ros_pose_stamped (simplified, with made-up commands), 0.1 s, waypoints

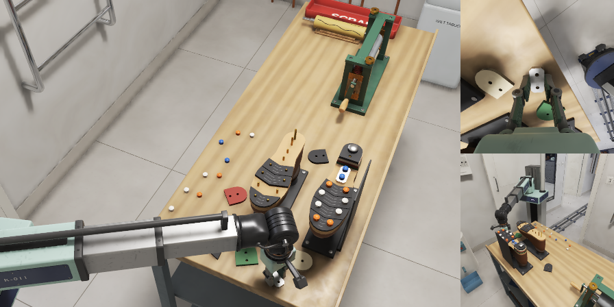R 757 223 16, 0 0 -100, -76 -65 0, 25. Base. Camera 740 -410 1210, -10 65 -75, 99 13 -1
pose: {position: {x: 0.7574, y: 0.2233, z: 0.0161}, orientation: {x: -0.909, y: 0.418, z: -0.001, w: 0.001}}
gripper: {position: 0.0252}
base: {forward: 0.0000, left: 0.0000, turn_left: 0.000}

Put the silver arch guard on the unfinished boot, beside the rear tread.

pose: {position: {x: 0.7648, y: 0.2434, z: 0.0884}, orientation: {x: -0.887, y: 0.462, z: -0.001, w: 0.001}}
gripper: {position: 0.0000}
base: {forward: -0.0001, left: 0.0001, turn_left: 0.000}
